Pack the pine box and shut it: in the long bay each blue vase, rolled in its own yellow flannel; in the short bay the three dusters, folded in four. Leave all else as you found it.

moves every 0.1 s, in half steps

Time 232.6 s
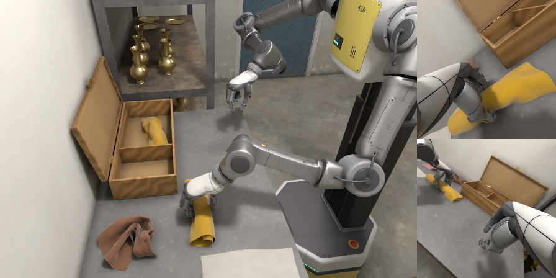C537 R526651496494598480407487467008t516533634i516568636m507547580r489543571e545607603 L490678399495600499599505513041t512491634i525435636m506434636r489434633e604645400

R505500506 L502486501t502474497
R507504512502500501500 L502472501t502474497
R510506522 L502458501499500502500t502474497
R512508529503502503500 L504446501t502474497
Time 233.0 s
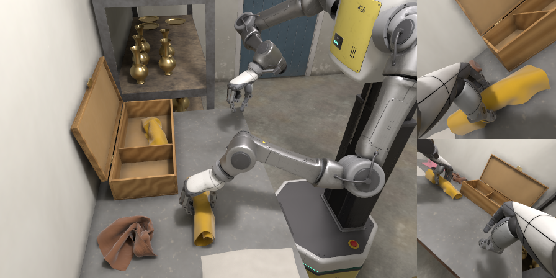C537 R527652498494598481407487467008t516533634i516568636m507547580r489543571e546607605 L490673398494600499599506513041t512491634i525435636m506434636r489434633e603645399

R514510536 L503436503499500504500t502474497
R514514538503502503500 L502430507498500506500t502474497
R514514536503502503500e517496526 L500426513500500506500t502474497
R514512536505502504500 L497426522500500506500t502474497
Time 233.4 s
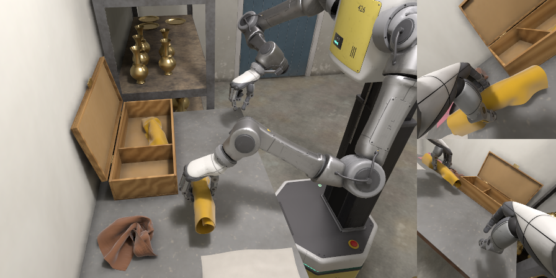C537 R530655506491598483406486468008t516533634i516568636m507547580r489543571e551608611 L490659400490600499599510513041t512491634i525435636m506434636r489434633e601643397

R516512536 L497426530500500506500t502474497
R516512538504502501500 L495432536498500508500t502474497i498512496
R516512538503502503500 L495442538498500508500t502474497
R514512538505502504500 L494454540500500506500t502474497
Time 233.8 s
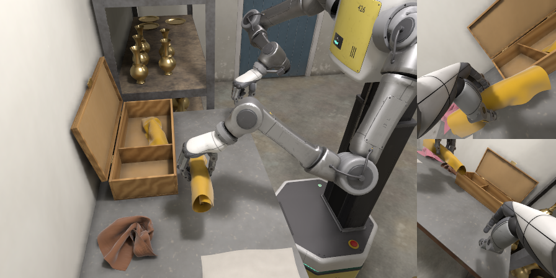C537 R532657513489598486406485469008t516533634i516568636m507547580r489543571e556608617 L488646406485599498598515513041t512491634i525435636m506434636r489434633e596641399

R514512536506502502500 L496468541500500506500t502475497
R514514536504502501500e520490525 L492476546498502506500t502475497
R515514534503502503500e520490525 L489482549499502504500t502475497m500507497
R514512536505502504500 L488484555501500504500t502475497
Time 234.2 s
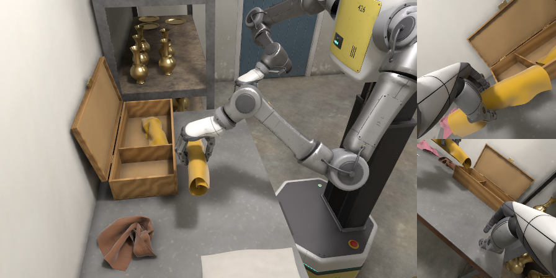C537 R535661521487599489406484470008t516533634i516568636m507547580r489543571e561606623 L486640416481598497597519512040t512491634i525435636m506434636r489434633e593641403

R516512536 L488486561500500506500t502475497
R516512538503502503500 L485486564498500506500t502475497
R514512536503502503500 L484488568499500504500t502475497
R513512533504502501500 L484492568501500504500t502475497
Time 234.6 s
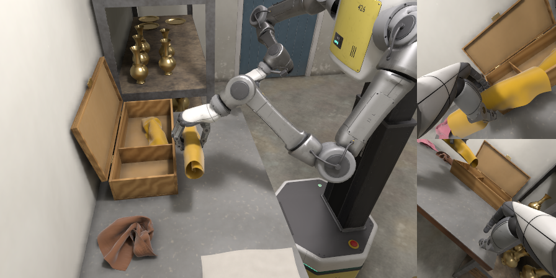C537 R538664530485598492406483470008t516533634i516568636m507547580r489543571e567605628 L482638430477597497597523512040t512490634i525435636m507434636r489434633e588642411

R512510529504502501500 L485494564500500506500t502475497
R510508522503502503500 L489496551t502475497
R508506515e504492507 L492496533t501487500i499503499m500503499r500504498
R506502508502500501500e497492503 L497496516t502480499i499507498m500505498r500505498
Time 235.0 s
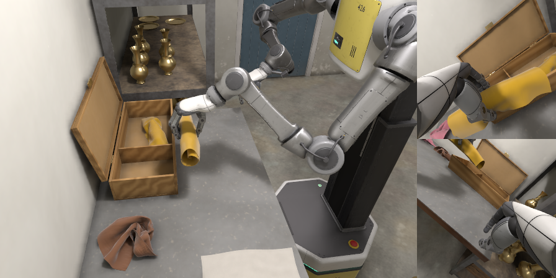C537 R539666535483598494406482471008t516533634i516568636m507547580r489543571e570604632 L479637441475597496596526512040t512490634i525435636m507434636r489434633e584643418

Lt503474497i498510496m500507497r500506498
Lt503473497r500505498
Lt503474497
Lt502474497
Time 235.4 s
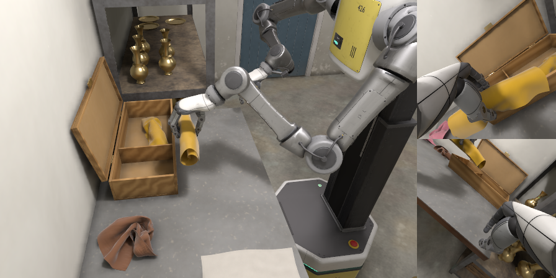C537 R540666535483598495406483471008t516533634i516568636m507547580r489543571e570604632 L478637442475597497596525512039t512490634i524435635m507434636r489434632e584643419

Lt502474497i499511497
Lt502474497
R501500496 Lt502474497
Lt503474496
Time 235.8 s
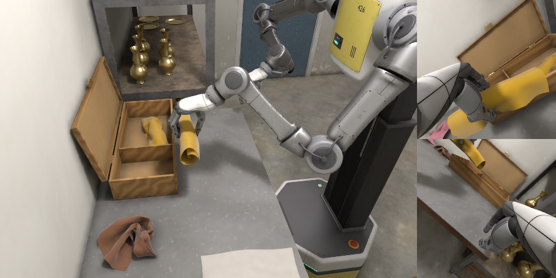C537 R540666535483598495406483471008t516533634i516568636m507547580r489543571e570604632 L478637442475597497596526512039t512490634i525435636m507434636r489434632e584643419

R503498497 Lt503474497
Lt503474497r500505498
Lt503474497
Lt503474497r500505498 B501500500
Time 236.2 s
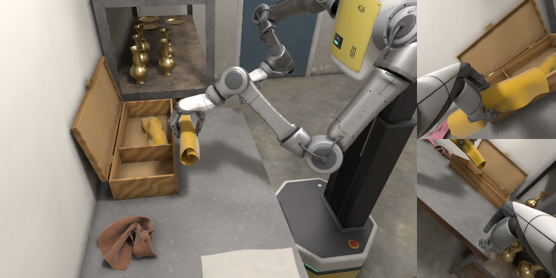C537 R540666535483598495406482471008t516533634i516568636m507547580r489543571e570604631 L478637442475597497596525512039t512489634i525435636m507434636r489434632e584643419

L501498498t503474497 B508500500
L501498498t503474497r500504498 B521500500
Lt503474497 B533500500
Lt503474497 B539500500
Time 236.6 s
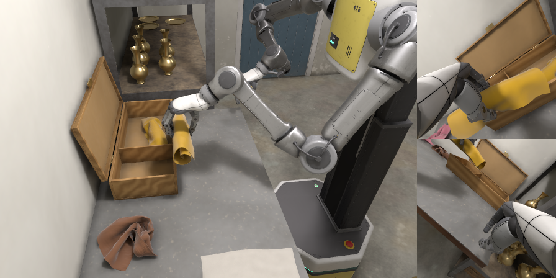C537 R533666534483598495406482471008t516533634i516568636m507547580r489543571e562604630 L471636441474597497596526512039t512489634i525435636m507434636r489434632e576642418

L497502497500500500500t502487500i499504499m499503499r500502499 B537500500
Lt502480498i499508497m499505498 B529500500
Lt503473497i498512496m499507497r500503499 B516500500
Lt503473497
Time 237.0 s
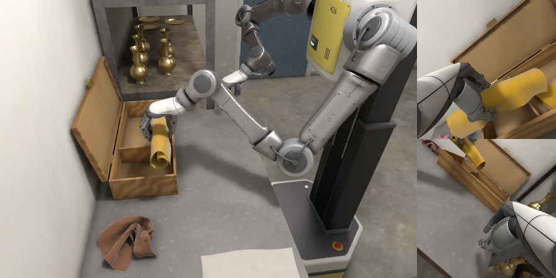C537 R518666532484599495406483471008t516533634i516568636m507547580r489543571e550604629 L457638439475597497596525512039t512489634i525435636m506433636r489433632e564643416

L510490501t503474496
Lt503474496
Lt503474496
Lt503474497
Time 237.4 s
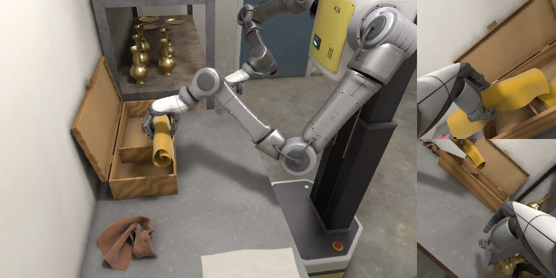C537 R520666532483598495406482471008t516533634i516568636m507547580r489543571e550604629 L459637439474597497596526512039t512488634i525434636m506433636r489433632e564643416

Lt503474497
Lt503474497
Lt503474497m500508497
Lt503474497
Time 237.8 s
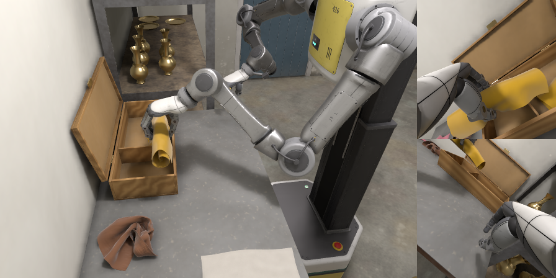C537 R520666532483598495406482471008t516533634i516568636m507547580r489543571e550604629 L458637439474597497596526512039t512488634i525434636m506433636r489433632e564643416

Lt503474496
Lt503474496
L498496506t503474496
L495496517t503474497
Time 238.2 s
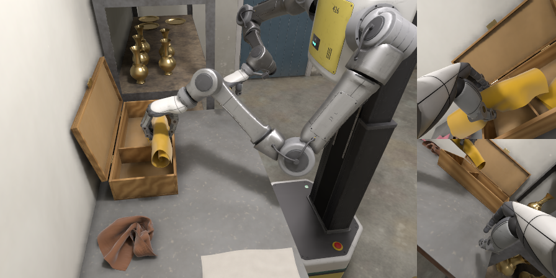C537 R520666532483598495406483471008t516533634i516568636m507547580r489543571e550604629 L458637440474597497596526512039t512488634i525434636m507433636r489433632e563643417

L488498534t503474497
L479498550499500502500t503474497e474486517
L473498563t503474497e464476510
L469498568t503474496e458472506
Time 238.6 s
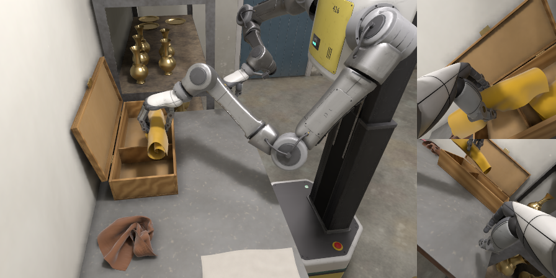C537 R520666532483598495406482471008t516533634i516568636m507547580r489543571e550604629 L453637450474596496596526512039t512488634i525434636m507433636r489433632e558640420

L467498567501500502500t503474496e455468509
L465498567t503474496e457466510
L466500565501502502500t503474497e457464512
L469502562t503474497e458464514
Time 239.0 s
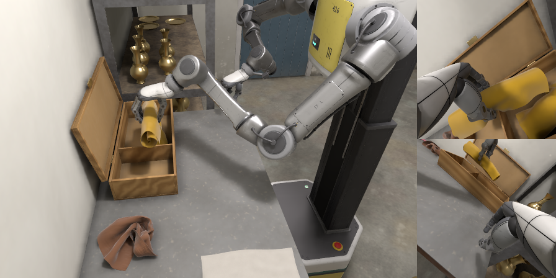C537 R520666532483598495406482471008t516533634i516568636m507547580r489543571e550604629 L445638464473596496595527512039t512488634i525434636m507433636r489433632e549633423

L468502557501500502500t503474497e458464514
L469502555501500504500t503474496e459462517
L467504553t503474496e458456514
L468508551t503474496e458452514
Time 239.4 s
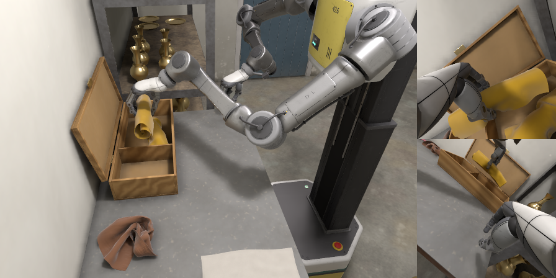C537 R520666532483598495406482471008t516533634i516568636m507547580r489543571e550604629 L437640477471596496595529512039t512488634i525434636m507433636r489433632e540625426

L467520546t503474497e467464527
L468534543501500502500t503474497e481482542
L472542537t503474497e490494545
L478542533t503474496e493496544
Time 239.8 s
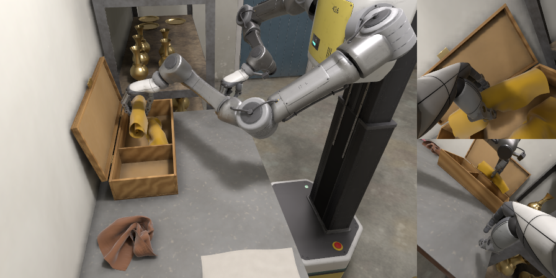C537 R520666532483598495406483471008t516533634i516568636m507547580r489543571e550604629 L430647487470595496595530513039t512488634i525434636m507433636r489432632e535620433

L485532523499502502500t503474496
L490518512t503474496
L497506503501500502500t503474497
Lt503474497
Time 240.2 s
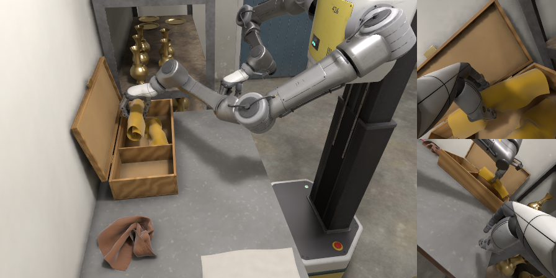C537 R520666532483598495406482471008t516533634i516568636m507547580r489543571e550604629 L427652490470595496594531512039t512488634i525434636m507433636r489432632e535619438

Lt503474497
Lt503474496
Lt503474496
Lt503474496
L502500499t503474497
L500506500t503474497
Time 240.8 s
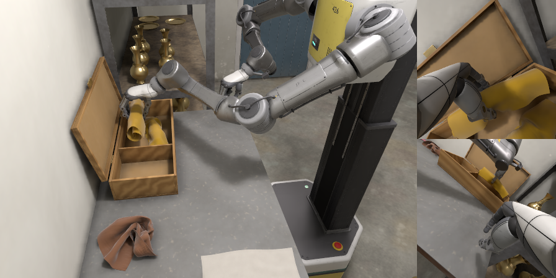C537 R520666532483598495406482471008t516533634i516568636m507547580r489543571e550604629 L427653490469595496594531512039t512488634i525434636m507433636r489432632e535620438

L496514501t503474496
L491528502499500502500t503474496
L491538502t503474496
L496544501499500504500t503474497
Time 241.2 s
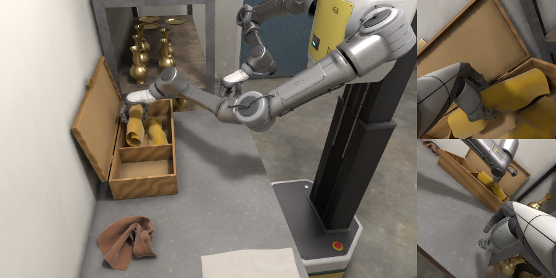C537 R520666532483598495406483471008t516533634i516568636m507547580r489543571e550604629 L424660491469595496594532512039t512488634i525434636m507433636r489432632e535620441

L498544499t503474497
L502544499501500502500t503474497
L505538497501500502500t503474496
L507528498t503474496
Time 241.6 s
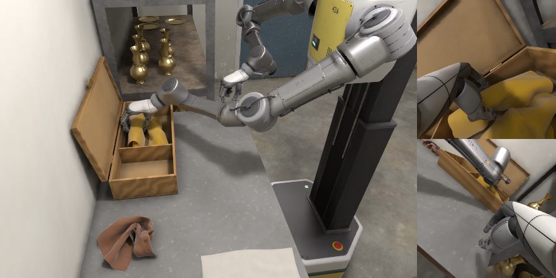C537 R520666532483598495406483471008t516533634i516568636m507547580r489543571e550604629 L424669491467594496593533512039t512489634i525434636m507433636r489432632e537622444

L504514499499502502500t503474496
Lt503474497
Lt503474497
Lt503474497
Lt503474496
Lt503474496
Lt503474496
Lt503474497
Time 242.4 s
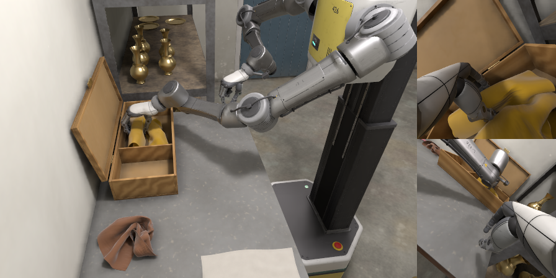C537 R520666532483598495406483471008t516533634i516568636m507547580r489543571e550604629 L424671491466594496593534511039t512488634i525434636m507433636r489432632e538623445

Lt503474497
Lt503474497
Lt503474496
Lt503474496
Lt503474496
Lt503474497
L503500497t503474497
L505504497t503474497
L504506499t503474496
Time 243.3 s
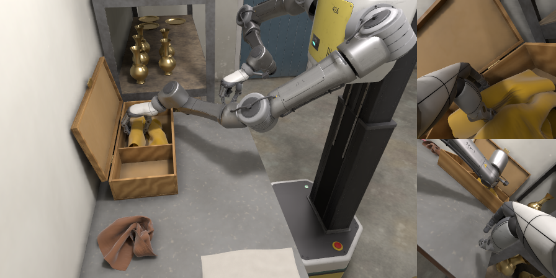C537 R520666532483598495406483471008t516533634i516568636m507547580r489543571e550604629 L424672491466594496593534511039t512489634i525434636m507433636r489432632e538623445

L504508499t503474496
L504508499t503474496
L505508497t503474497
L503504497t503474497
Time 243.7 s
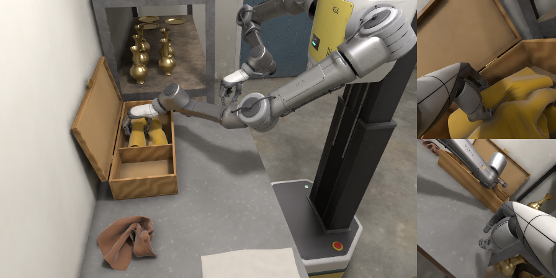C537 R520666532483598495406482471008t516533634i516568636m507547580r489543571e550604629 L425674491466594496593534511039t512488634i525434636m507433636r489432632e538624446

Lt503474497
L502498499t503474497
Lt503474497
Lt503474496
Lt503474496
Lt503474496
Lt503474497
Lt503474497
L504500499t502479498i499505498m500502498r500498499
L507500498t501489499i500490499m500490499r500490500
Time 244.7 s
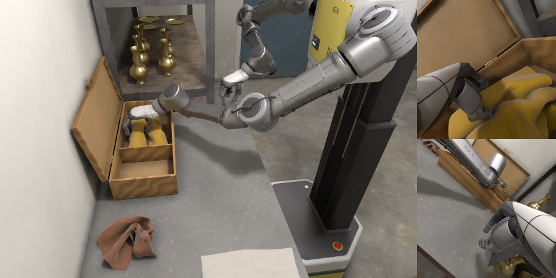C537 R520666532483598495406482471008t516533634i516568636m507547580r489543571e550604629 L425674491466594496593534511039t512487634i525433636m507431636r489431632e538624446

L509500498t501496500i500483500m500488499r500484500
L509500498t500499500i500481499m499488499r500487500
L509498498i500486499m499488499r500489499
L509500498i500494499m500485499
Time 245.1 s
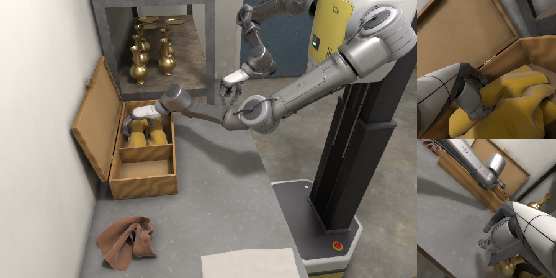C537 R520666532483598495406482471008t516533634i516568636m507547580r489543571e550604629 L427675491466594496593534511051t513484634i525414635m506420635r489416632e539625445

L507500498t500502499i500499500m500486499
Lr500499500e496494501
L502498499t499504500m500491500
Lt499505500i500501500
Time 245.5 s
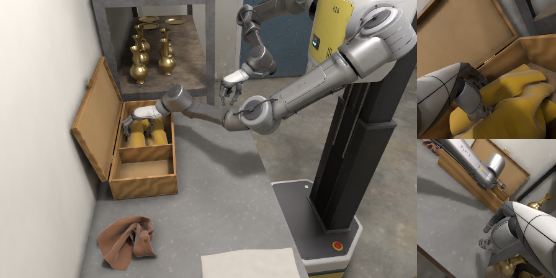C537 R520666532483598495406482471008t516533634i516568636m507547580r489543571e550604629 L428675491466594496593534511054t513483633i525413635m506413634r489412631e540625444

hold
Lt499505500
Lt499505500m500493501
Lt499506500
Lt499506501m500493502
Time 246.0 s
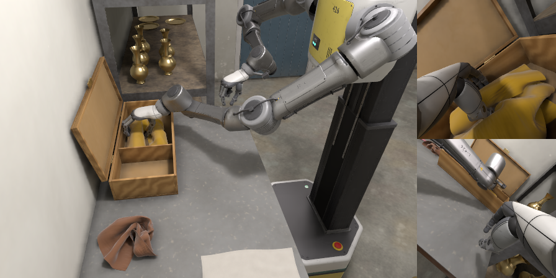C537 R520666532483598495406482471008t516533634i516568636m507547580r489543571e550604629 L428675491466594496593534511055t513484633i525413635m506412634r489412631e540625444

L502490499
L506482500m501494501
L512466502
L518450501t500499500m501497500
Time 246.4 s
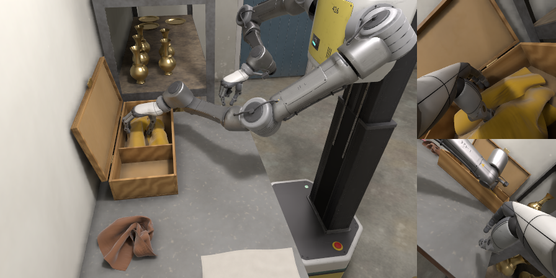C537 R519666532483598495406483471008t516533634i516568636m507547580r489543571e550604629 L429670492466594496593534511063t512489634i525413635m507407636r489412631e540626442

L524438497t501497500m500502500
L527434494t501496500m499505500e496496472
L528432490501498498500m499506499e497494470
L530434484e497496470
